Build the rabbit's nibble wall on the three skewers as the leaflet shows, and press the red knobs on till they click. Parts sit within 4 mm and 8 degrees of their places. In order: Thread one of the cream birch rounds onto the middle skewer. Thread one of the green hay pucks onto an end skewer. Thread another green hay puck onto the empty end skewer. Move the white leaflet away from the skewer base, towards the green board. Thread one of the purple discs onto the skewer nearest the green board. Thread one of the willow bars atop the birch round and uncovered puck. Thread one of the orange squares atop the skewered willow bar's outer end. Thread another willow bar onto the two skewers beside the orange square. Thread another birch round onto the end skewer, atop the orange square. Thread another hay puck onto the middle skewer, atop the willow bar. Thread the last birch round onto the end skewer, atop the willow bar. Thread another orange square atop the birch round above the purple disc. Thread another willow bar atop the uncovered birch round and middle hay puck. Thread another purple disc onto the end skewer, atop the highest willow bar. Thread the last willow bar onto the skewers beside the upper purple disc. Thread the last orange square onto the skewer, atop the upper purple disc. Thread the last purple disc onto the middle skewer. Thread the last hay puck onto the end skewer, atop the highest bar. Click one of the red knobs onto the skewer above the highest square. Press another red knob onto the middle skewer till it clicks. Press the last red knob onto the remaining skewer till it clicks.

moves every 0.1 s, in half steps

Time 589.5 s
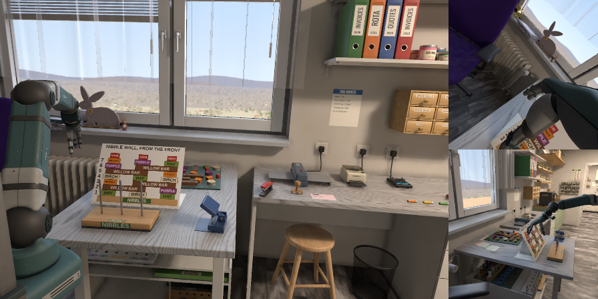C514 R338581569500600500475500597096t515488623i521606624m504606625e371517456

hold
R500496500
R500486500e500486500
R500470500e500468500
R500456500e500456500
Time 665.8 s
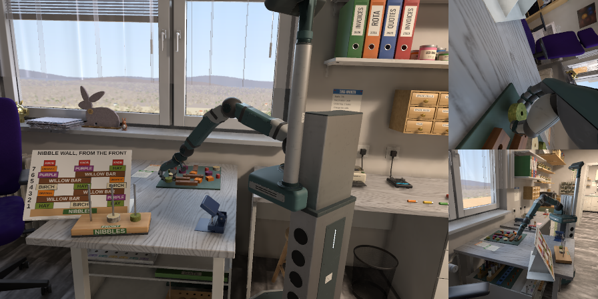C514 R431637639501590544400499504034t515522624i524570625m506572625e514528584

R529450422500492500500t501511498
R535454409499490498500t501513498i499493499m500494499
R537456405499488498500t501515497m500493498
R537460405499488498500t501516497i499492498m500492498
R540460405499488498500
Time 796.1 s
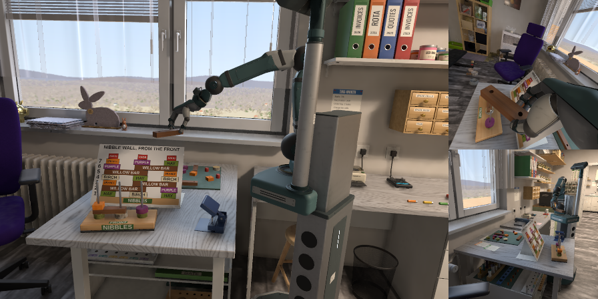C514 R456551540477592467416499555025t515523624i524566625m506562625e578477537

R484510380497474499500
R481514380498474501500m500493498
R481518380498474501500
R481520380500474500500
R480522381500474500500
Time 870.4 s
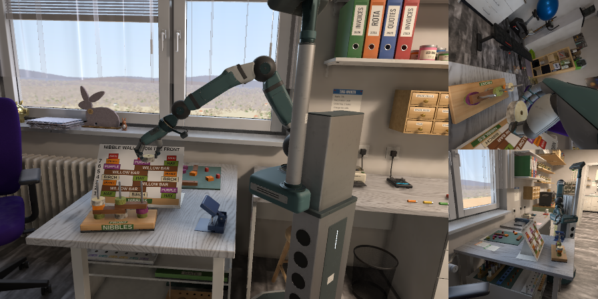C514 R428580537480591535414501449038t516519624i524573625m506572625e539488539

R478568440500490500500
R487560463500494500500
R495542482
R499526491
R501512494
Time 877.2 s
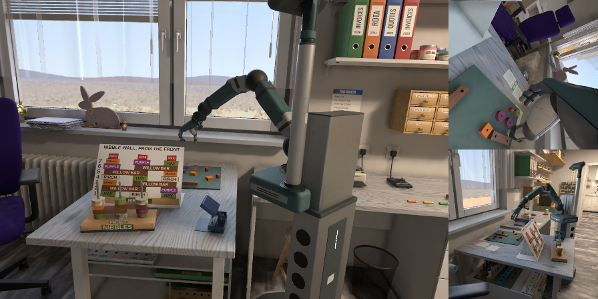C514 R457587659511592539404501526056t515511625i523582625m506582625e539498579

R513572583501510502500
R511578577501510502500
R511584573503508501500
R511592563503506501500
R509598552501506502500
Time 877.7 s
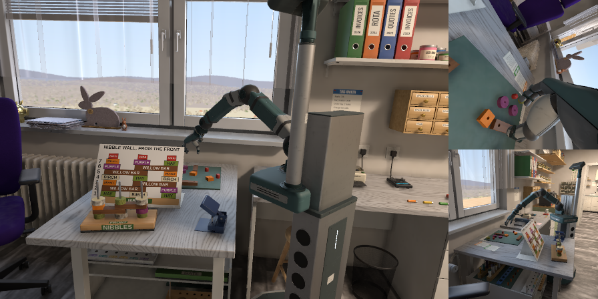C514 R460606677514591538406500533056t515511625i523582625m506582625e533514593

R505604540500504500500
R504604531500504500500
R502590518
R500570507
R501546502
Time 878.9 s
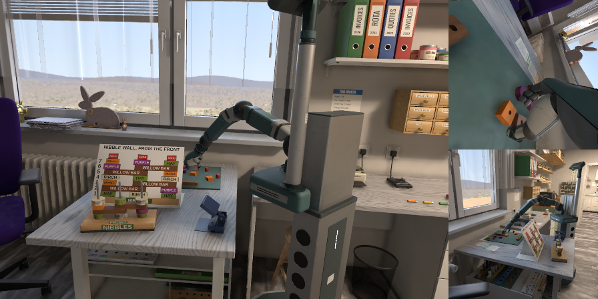C514 R462634684515591538407501536056t515511625i523582625m506582625e529534602

R497518499
R499526498i500495500m500495500
R500528500t500504500i500495500m500495500
R500528500t500504500i500495500m500495500
R500524500t500504500i500495500m500495500
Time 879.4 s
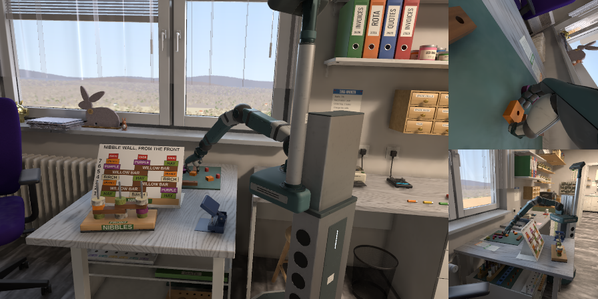C514 R461640684515591537407501536040t515518625i523574626m506574625e528538603

R500512500t500504500i500495500m500495500
Rt500505500i500495500m500495500
Rt500500499i500497500m500500499
Rt500507499i500497499m500497499
Rt501514497i500495498m500495498
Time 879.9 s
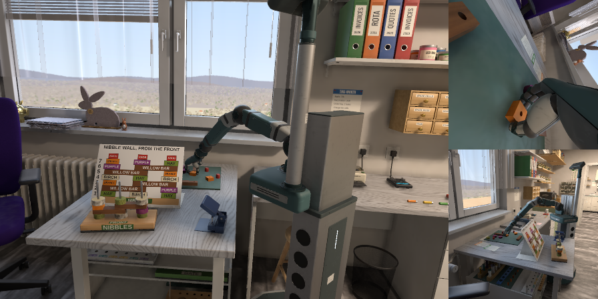C514 R461642684515591538407500536035t515520624i524570626m506571625e527539603

Rt501519496i499492498m500492498
hold
R500498500i499491498m499491497
R500492500
R500484500
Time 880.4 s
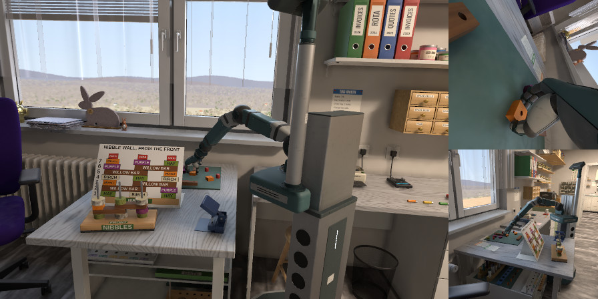C514 R461641684515591538407500536033t515522624i524570625m506570625e527539603

R499468498
R499450496
R498422489500498500500
R498402482
R496390476500496500500
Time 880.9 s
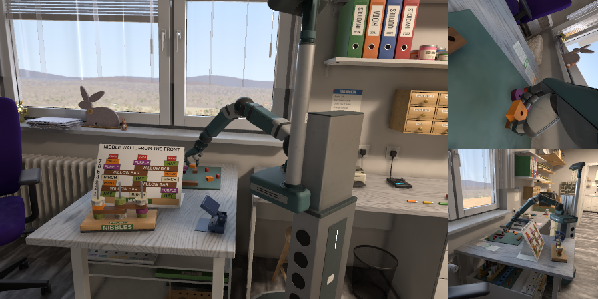C514 R461626682515591538406500535033t515522624i524570625m506570625e530527599

R495392467500496500500
R494398456500494500500
R493404447500494500500
R492408438499492498500
R490412432499492498500
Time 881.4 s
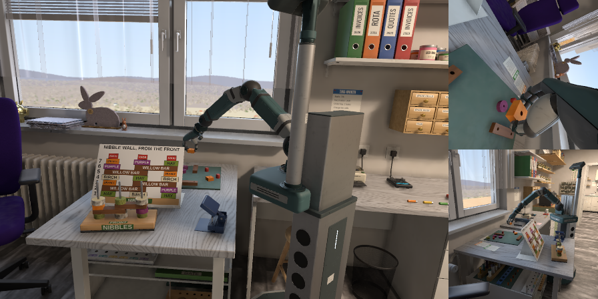C514 R459599670512591539405500530033t515522624i524570625m506570625e535508588

R490418425499490498500
R490426417499490498500
R488432411500488500500
R488438407500488500500
R487444402499486498500
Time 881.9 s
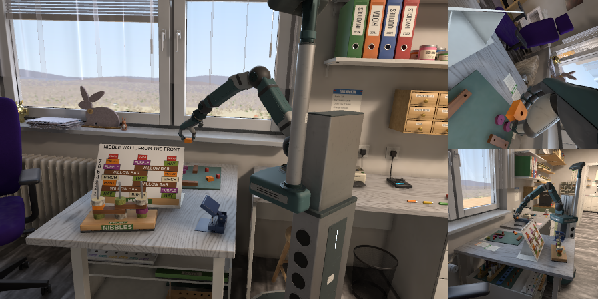C514 R456580648508591541402500520033t515522624i524570625m506570625e542494573

R485450399499484498500
R484456398499484498500
R484460395497484499500
R483466393498482501500
R483470389500480500500
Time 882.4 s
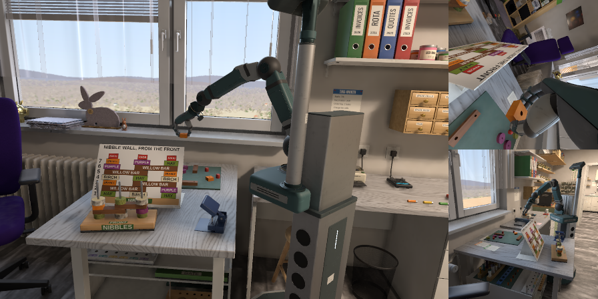C514 R453569622502591541400500506033t515522624i524570625m506570625e550485560

R480476388499480498500
R480482388499480498500
R477488388497480499500
R474492387498478501500
R471498386500478500500
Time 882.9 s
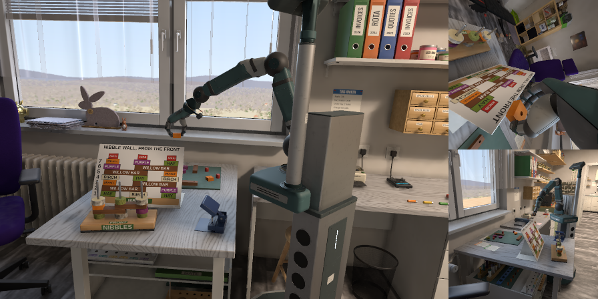C514 R447565594495591541401500487033t515522624i524570625m506570625e555482550

R470504388500478500500
R470510388499478498500
R467514387499478498500
R465520388500478500500
R465526391498478501500
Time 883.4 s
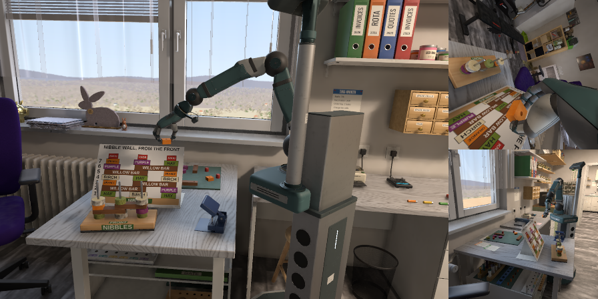C514 R439567567487591539405501467033t515522624i524570625m506570625e552482545

R464532394498480501500
R463536395498480501500
R462544398500480500500
R462550400500482500500
R464560408498484501500
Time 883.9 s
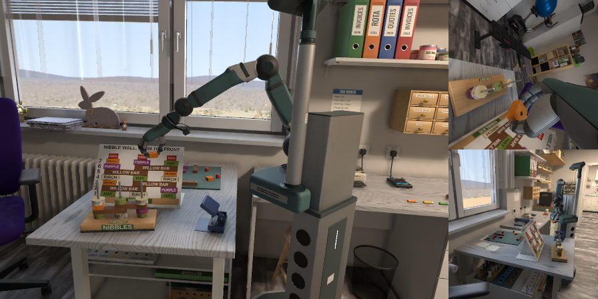C514 R430577541481591536413501451033t515522624i524570625m506570625e541487540

R468568418498486501500
R477566441500490500500
R487558463500494500500
R494542480
R499528488t502517496m500492498
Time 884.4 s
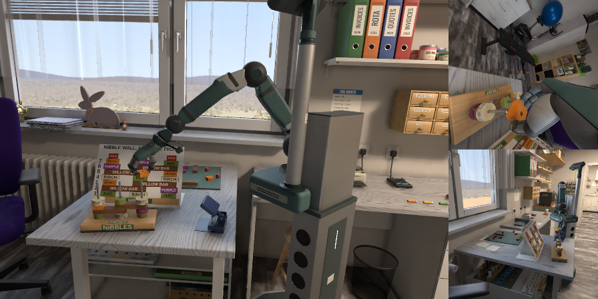C514 R424593528478591534417501445033t515522624i524570625m506570625e531493536

R499512496
hold
R500500500
hold
hold
R497506499500498500500
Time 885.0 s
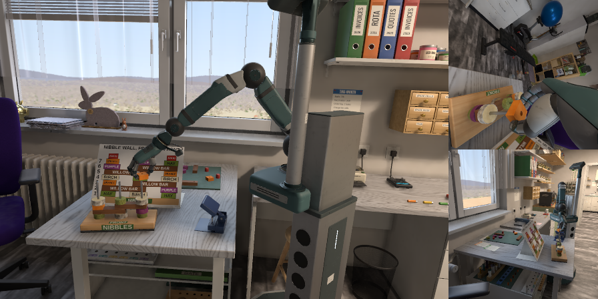C514 R424594528478591534417501445033t516522624i524570625m506570625e530494536

R493512500502498499500
R493514500
R497512499
R500512500
R502512499
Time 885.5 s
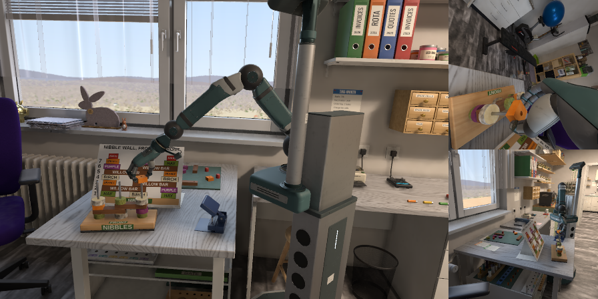C514 R423598528478591534417501444033t516522624i524570625m506570625e527496535

R500512500
R500514500
R501520502
R500526500497502499500
R498522501492512496500
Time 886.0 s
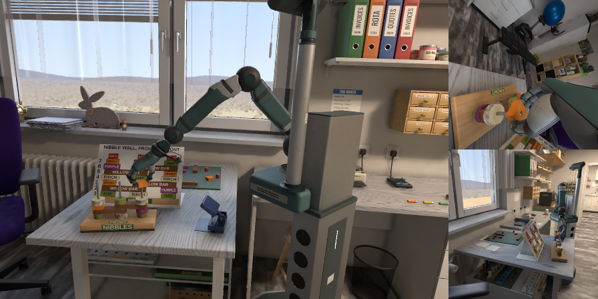C514 R423602528479592534417501444033t516522624i524570625m506570625e525498535

R497512502484520491500
R498508504481524489500
R499508503482526491500
R498508501480526492500
R499508503480526492500
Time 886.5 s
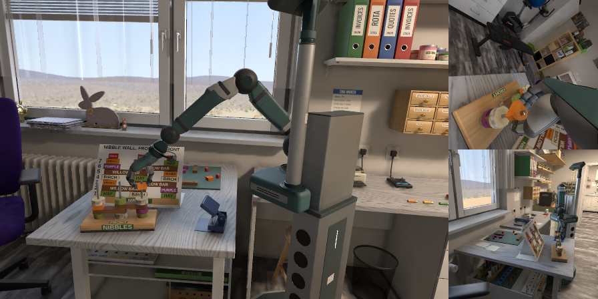C514 R423605528493598521406501465033t515522624i524570625m506570625e523500536

R498510504481528493500
R499510503481528493500
R499510503481528496500
R499510503481528496500
R499510503482528498500
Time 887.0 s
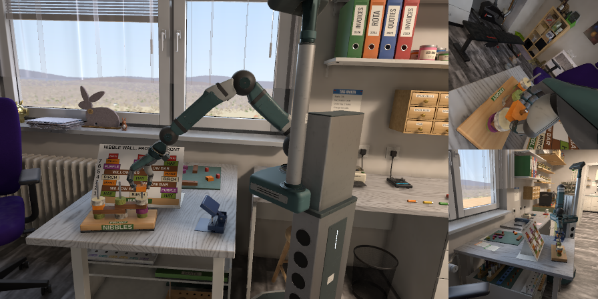C514 R423608528501600504401501489033t515522624i524570625m506570625e521501537

R499510503480528499500
R502510503480528499500
R502512503481526501500
R501512502488516501500
R500512500497502499500
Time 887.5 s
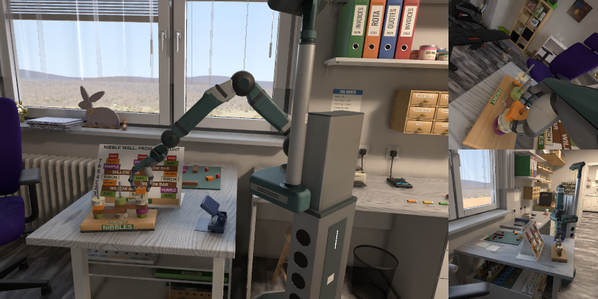C514 R423610529500600490400501509033t516522624i524570625m506570625e520502538

R501512497507488500500
R499512496514478500500
R499512496517476500500
R499512496513480501500
R501514497
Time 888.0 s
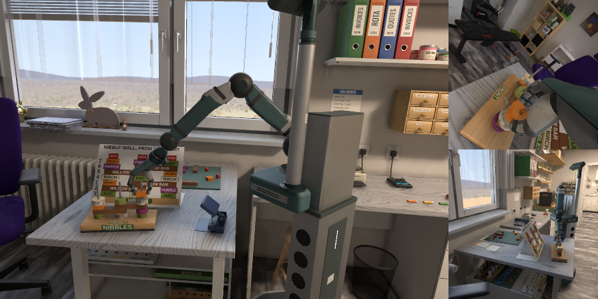C514 R423613529501600502400501493033t516522624i524570625m506570625e519504537

R501516497
R501514497
R500508500
R500502500
hold
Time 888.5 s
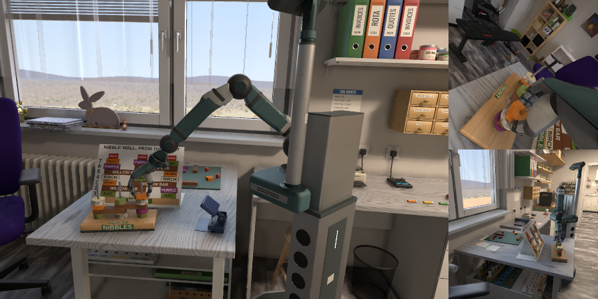C514 R423616529501600502400501493033t515522624i524570625m506570625e517505537

hold
Rt501509498i499495499m500496499
Rt501500500i500499500m500499500
R500496500t500498500i500502500m500502500
R500494500t500496500i500504500m500504500
R500490500t500494500i500508500m500508500
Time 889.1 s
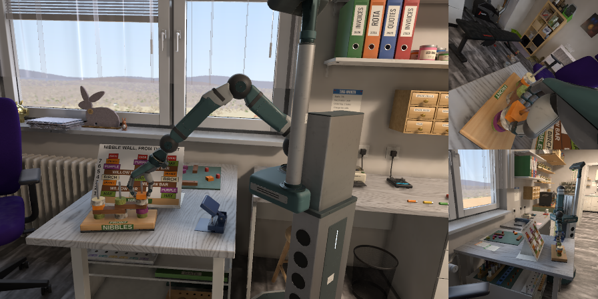C514 R423615528501600502400501493038t515519624i524572625m506572625e518505537

R500484500i500507500
R502468499t500497500m500504500
R503450501
R506424506
R513406513499504498500
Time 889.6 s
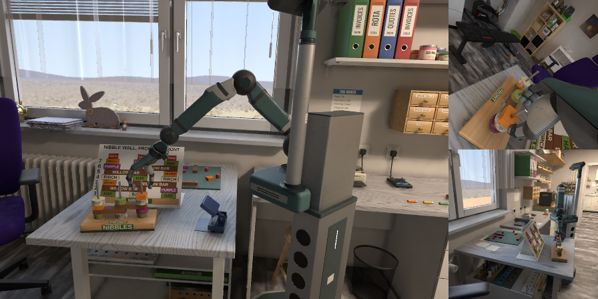C514 R423607528501600502400501492049t515515624i524579625m506579625e523500537

R525398522497508499500
R535402530497510499500
R544410540496512501500
R553418546494516499500
R559426552494520499500
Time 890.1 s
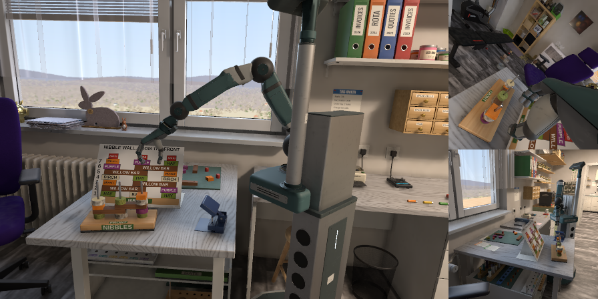C514 R433580537500600498400500502049t515515624i524579625m506579625e540487540

R564432556492522498500
R568438561493524500500
R570442564493526500500
R572448570491530501500
R571454573491532501500
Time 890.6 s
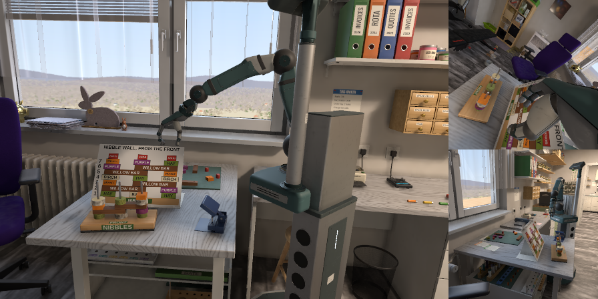C514 R450564551498600491403500524049t515515624i524579625m506579625e562479543

R568462575489534502500
R563470576489534502500
R554480577491534504500
R547488577491534504500
R539496580491536504500
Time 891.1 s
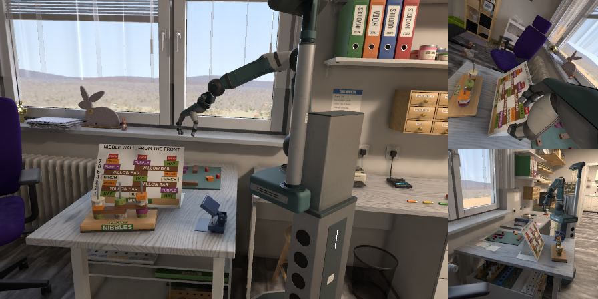C514 R465557569490598483415500552049t515515624i524579625m506579625e577477541

R533504581490536507500
R524512585491536508500
R516522591493534507500
R506534598493534507500
R498542600494534509500
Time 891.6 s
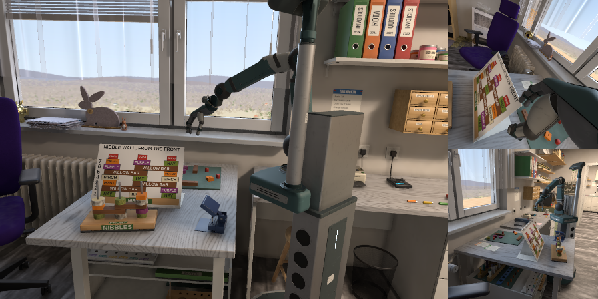C514 R469561589478595480435501576049t515515624i524579625m506579625e575478543

R494552601495532511500
R490558599495528511500
R486564594497524509500
R484568591496522508500
R483574586497520507500
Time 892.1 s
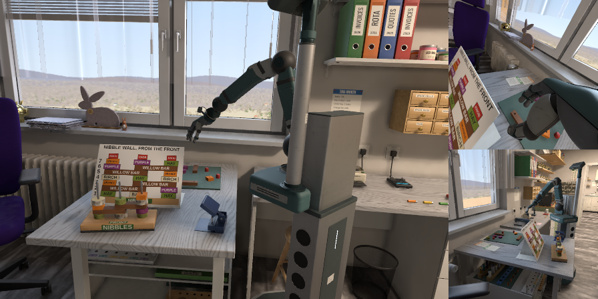C514 R465575612466592482454501589049t515515624i524579625m506579625e560481555

R484578583498518508500
R487584577500516507500
R487588569500514507500
R487592562499512506500
R489596558499510506500
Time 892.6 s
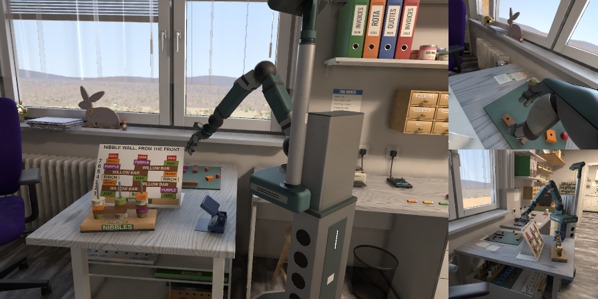C514 R461596630459590485467501594049t515515624i524579625m506579625e545491570

R490600550501510504500
R492604542501508504500
R494606533
R496606527501504502500
R500590517
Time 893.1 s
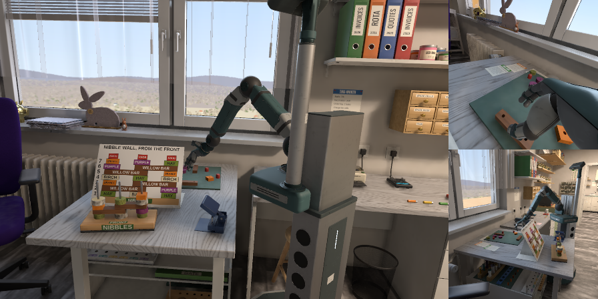C514 R458622640456589487472500596049t515515624i524579625m506579625e532507584

R500570510501502502500
R501546504
R502528503
R501512502
R501506502
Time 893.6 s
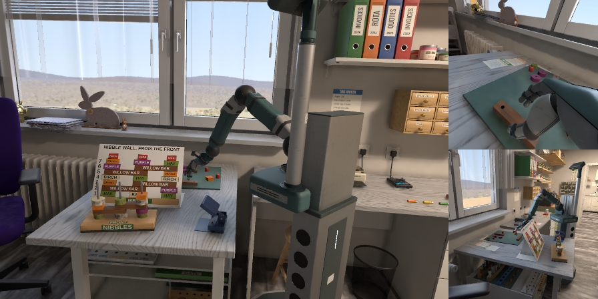C514 R458633641455589488473500596049t515515624i524579625m506579625e528515588

hold
hold
hold
R499520498t500506500i500495500m500495500
R498540497
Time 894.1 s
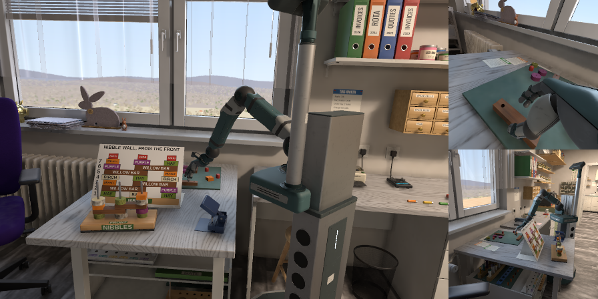C514 R458636641455589488473500596044t515517624i524576625m506576625e528516589

R499542498t500506500i500495500m500495500
R500528500t500504500i500495500m500495500
Rt500504500i500495500m500495500
R500504500t500504500i500495500m500495500
Rt500504500i500495500m500495500
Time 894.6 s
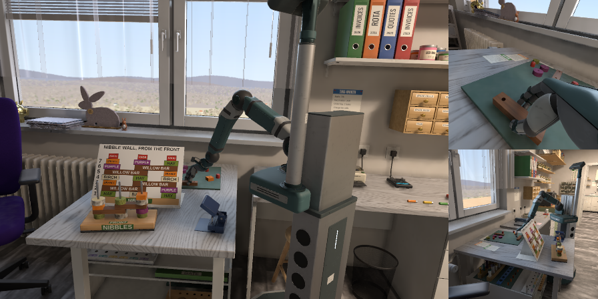C514 R458641641455588488473500596031t516523625i524570626m506569625e526521591

Rt500499500i500500499m500495500
Ri500501500m500495500
Rm500495500
Rt500505499i500499500m500499499
Rt500512498i499495499m500497498
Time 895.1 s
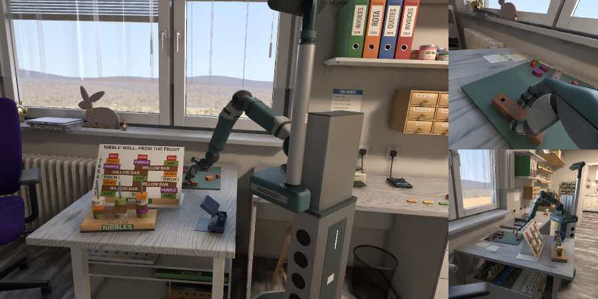C514 R458641641455588488473500596029t516523624i524570625m506564625e526521591

Rt501518496i499492498m500494497
Rt501517496i499492498m500492497
R500498500501496494500t501516496i499492498m499491496
R498498501502490489500
R496498501504486485500
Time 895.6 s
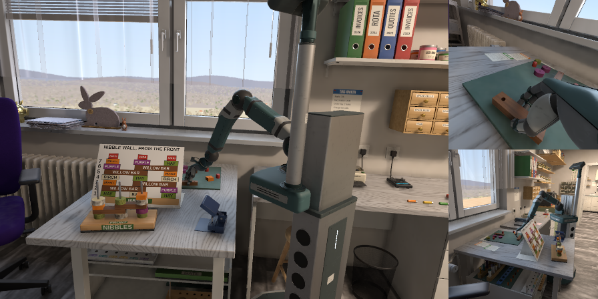C514 R458641641460591487468500595026t515525624i523568625m506564625e526520590

R496498501506484484500m500491497
R496498501507484486500
R497498499505486489500
R500500500501498497500
R503500501496510508500
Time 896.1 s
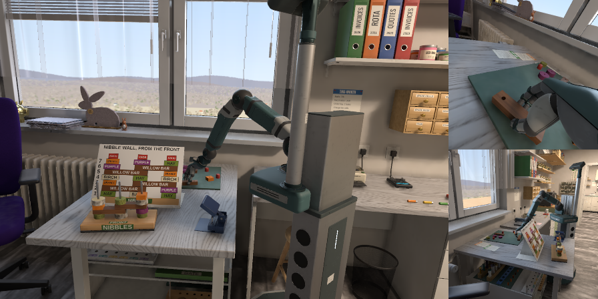C514 R458641641468594486461500592026t515525624i523568625m507564625e525520590

R504494499495516513500
R503486501496516515500
R503468501497510509500
R500450500
R500420500
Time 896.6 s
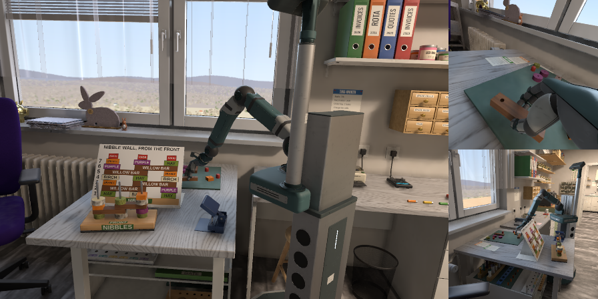C514 R458633641459590487469500595025t515525624i523567625m507564625e528516589

R502400499
R501388497
R499388491
R495388486500498500500
R495388479500496500500
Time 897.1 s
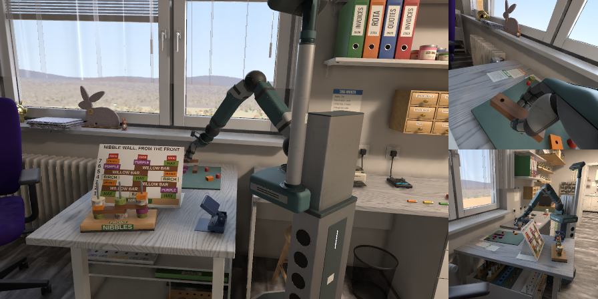C514 R458605639459590487468500595025t515525624i523567625m507564625e538499579

R496390469500496500500
R494394463500494500500
R495400453499492498500
R493404444499490498500
R491408434500490500500
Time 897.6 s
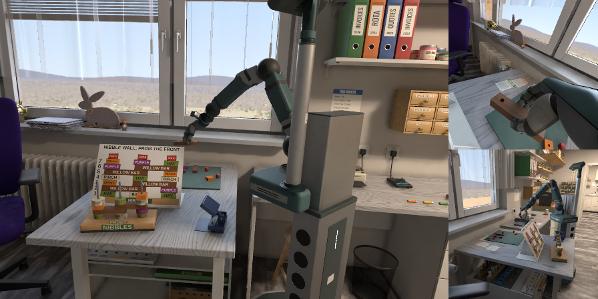C514 R457578628460590484462500593025t515525624i523567625m507564625e549487565

R491416426500488500500
R490424417499486498500
R490432410499484498500
R490440403500484500500
R489448399500482500500
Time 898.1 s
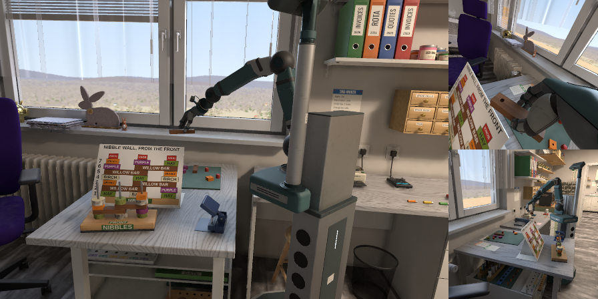C514 R455560606462590479451499587025t515525624i523567625m507564625e561481553

R490458393499480498500
R488464390499480498500
R489470387498478501500
R489478387498478501500
R488484382498476501500
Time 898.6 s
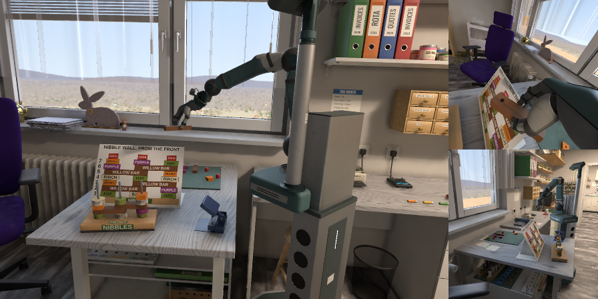C514 R453552579467590473435499576025t515525624i523567625m507564625e570478545

R488492382499476498500
R487498381499476498500
R487500381498474501500
R487504381498474501500
R487510381499474498500
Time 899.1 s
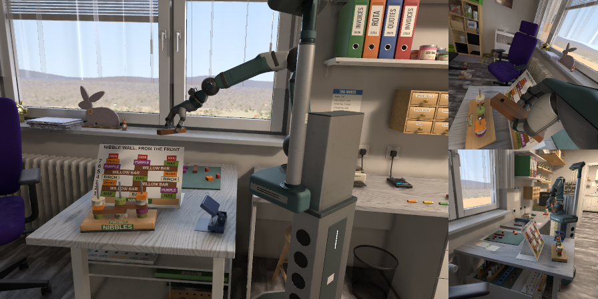C514 R451551550474591466420500560025t515525624i523567625m507564625e573478542

R487516381499474498500
R485518382498476501500
R487520381498476501500
R487524381498476501500
R485528382499476498500
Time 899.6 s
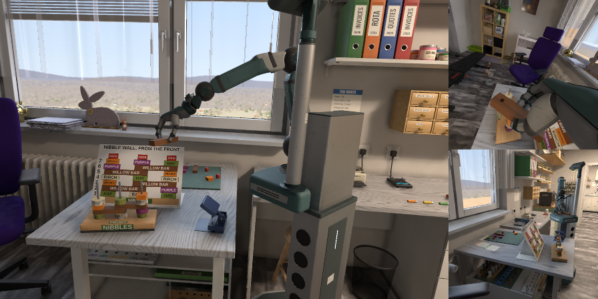C514 R448557521482591461409500542025t515525624i523567625m507564625e568478540

R486528384498476501500
R486530384498478501500
R489534384498478501500
R487534385498480501500
R489536387498480501500
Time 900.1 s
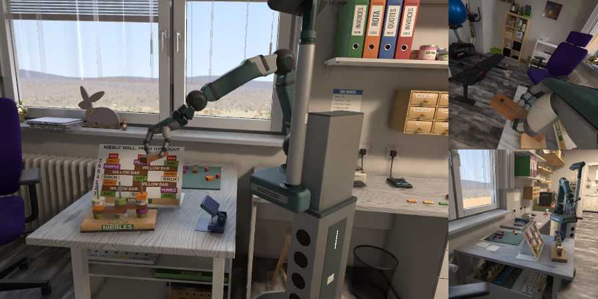C514 R445564493490590458403500523025t515525624i523567625m507564625e557481534

R489538387500480500500
R490542389500480500500t501516496i500495499
R491544390498482501500
R493544389498484501500
R494546391498484501500
